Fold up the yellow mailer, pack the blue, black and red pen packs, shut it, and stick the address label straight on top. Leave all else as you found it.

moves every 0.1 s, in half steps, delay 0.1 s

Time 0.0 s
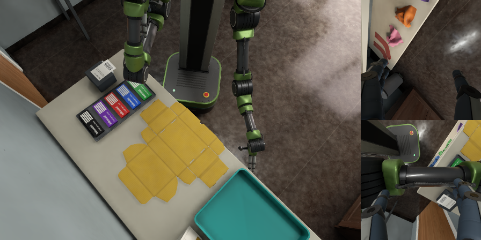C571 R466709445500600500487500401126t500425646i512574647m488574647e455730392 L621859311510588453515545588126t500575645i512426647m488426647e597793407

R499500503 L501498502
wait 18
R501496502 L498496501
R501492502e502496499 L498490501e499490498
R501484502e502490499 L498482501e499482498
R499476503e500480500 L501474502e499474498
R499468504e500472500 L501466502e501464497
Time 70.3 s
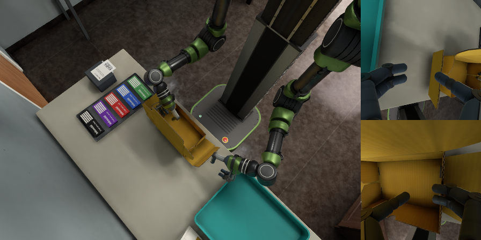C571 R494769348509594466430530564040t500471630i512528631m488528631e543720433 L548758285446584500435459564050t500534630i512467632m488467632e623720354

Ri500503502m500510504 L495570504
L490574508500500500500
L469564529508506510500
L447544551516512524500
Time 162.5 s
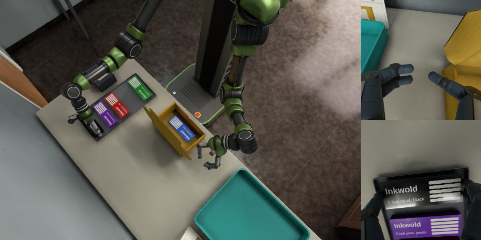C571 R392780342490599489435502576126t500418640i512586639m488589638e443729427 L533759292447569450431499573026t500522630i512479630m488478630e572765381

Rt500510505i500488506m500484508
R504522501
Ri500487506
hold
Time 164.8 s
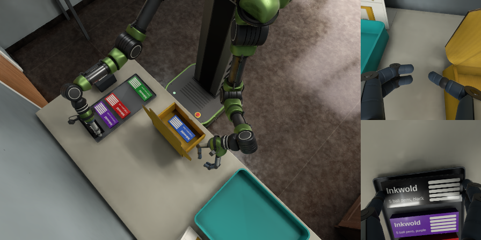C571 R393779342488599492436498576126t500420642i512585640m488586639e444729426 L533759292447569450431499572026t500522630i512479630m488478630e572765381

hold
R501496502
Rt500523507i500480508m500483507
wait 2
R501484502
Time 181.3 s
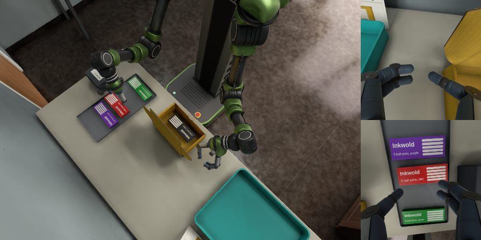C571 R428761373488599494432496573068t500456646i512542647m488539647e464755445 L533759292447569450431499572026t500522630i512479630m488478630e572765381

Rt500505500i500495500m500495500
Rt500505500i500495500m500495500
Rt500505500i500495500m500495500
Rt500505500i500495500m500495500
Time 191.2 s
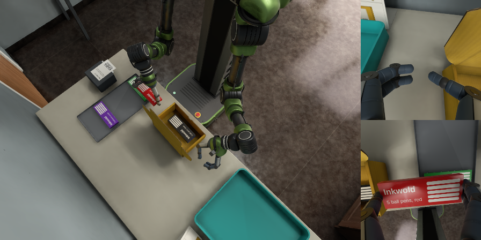C571 R469758377488599489433500574126t500416640i512583641m488584641e483764455 L533759292447569450431499572026t500522630i512479630m488478630e572765381

R615496412
R606498400
R602500393
R599500390
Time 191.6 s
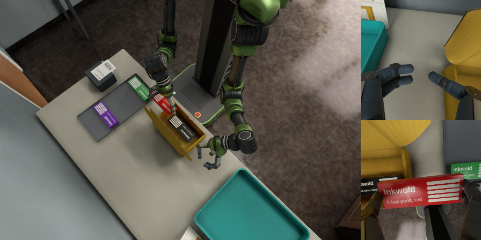C571 R487758363488599490433499574126t500416640i512583641m488584641e489761447 L533759292447569450431499572026t500522630i512479630m488478630e572765381

R597500391
R597500391
R593502396
R568500423
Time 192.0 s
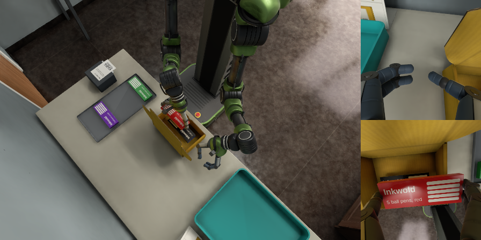C571 R503758346488599490433499574126t500416640i512583641m488584641e495755435 L533759292447569450431499572026t500522630i512479630m488478630e572765381

hold
hold
hold
Rm500476509
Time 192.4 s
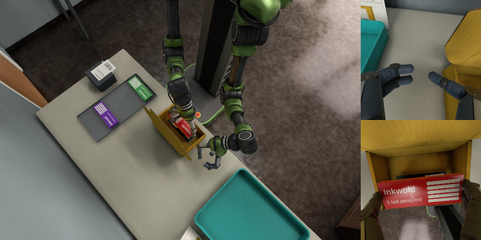C571 R510758338488599489433500574126t500416640i512583641m488584641e498751429 L533759292447569450431499572026t500522630i512479630m488478630e572765381

hold
R500512500
R498534501501500497500
R496558499504500494500
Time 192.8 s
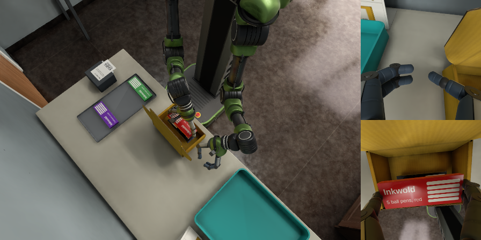C571 R510759338488599489433500574126t500416640i512583641m488583641e498751429 L533759292447569450431499572026t500522630i512479630m488478630e572765381

R496572501508500491500
R498572501508500491500
R499562503506500494500
R499542503
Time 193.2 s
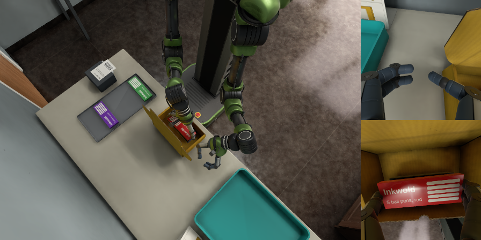C571 R509770338492599493433500574126t500416640i512583641m488583641e497753432 L533759292447569450431499572026t500522630i512479630m488478630e572765381

R499522503501500497500
hold
hold
hold
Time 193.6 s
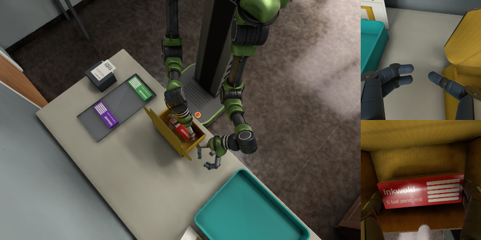C571 R509774338494600494433500574126t500416640i512583641m488583641e497753433 L533759292447569450431499572026t500522630i512479630m488478630e572765381

hold
Rt500512505i500491504m500488505
Rt500501500i500500501m500500501
Rt500499499i500502499m500502499
Rt500498499i500502498m500502498
Rt500497498i500503497m500503497
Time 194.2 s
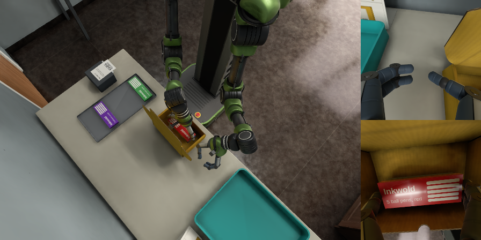C571 R509774338494600494433500574126t500414638i512585640m488586640e497753433 L533759292447569450431499572026t500522630i512479630m488478630e572765381

R501498502t500493495i500508493m500507494
Rt500492495i500508495m500507495
Rt500495497
Ri500502499
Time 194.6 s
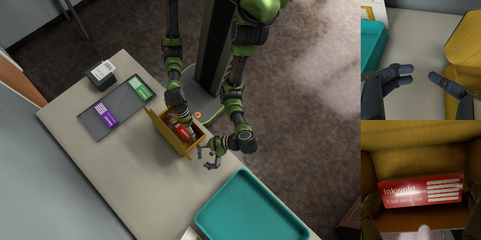C571 R509774338494600494433500574126t500406633i512592635m488592635e497753433 L533759292447569450431499572026t500522630i512479630m488478630e572765381

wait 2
R501496502
R501486502
R501470504
R501442504497500503500
R504412505490500509500
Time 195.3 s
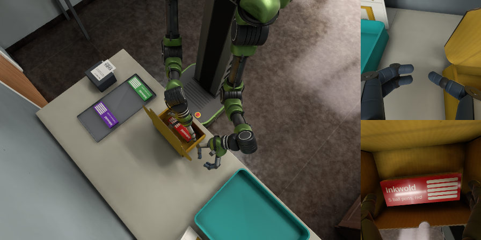C571 R509772338494600494433500574126t500406633i512593634m488593634e497753433 L533759292447569450431499572026t500522630i512479630m488478630e572765381

R500400519484500516500
R494410540481500521500
R475432565481500521500
R454454586485500518500
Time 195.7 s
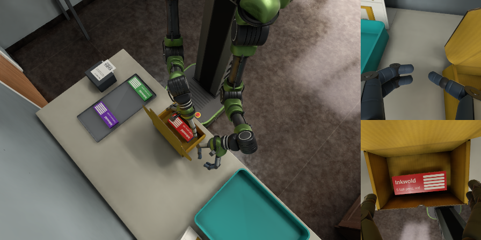C571 R509758341485598486433501574126t500406633i512593634m488593634e498752431 L533759291447569450431499573026t500522630i512479630m488478630e572765381

R434468601487500517500
R421478606485500519500
R415482607482502523500
R412486606479502526500
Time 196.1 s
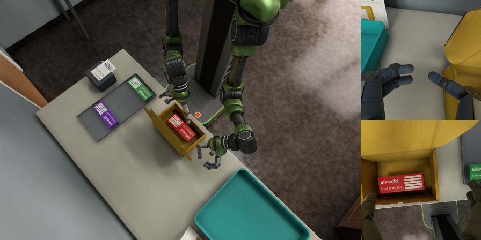C571 R498752355476594477432501574126t500406633i512593634m488593634e497758441 L533759292447569450431499573026t500522630i512479630m488478630e572765381

R428488589482502523500
R452492560488500516500
hold
hold
